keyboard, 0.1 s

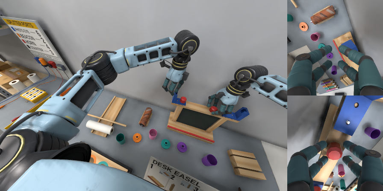R 385 436 293, -6 100 -2, 3 -1 -100, 31, tips 19 -24 131, 19 24 131, -19 24 131, -19 -24 131. L 141 344 345, 0 100 0, 74 0 67, 12, tips 19 14 131, 19 -14 131, -19 -14 131, -19 14 131. Base. Head 23 48. Camera 690, 0 74 67, 100 0 0

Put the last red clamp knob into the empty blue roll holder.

R> x1
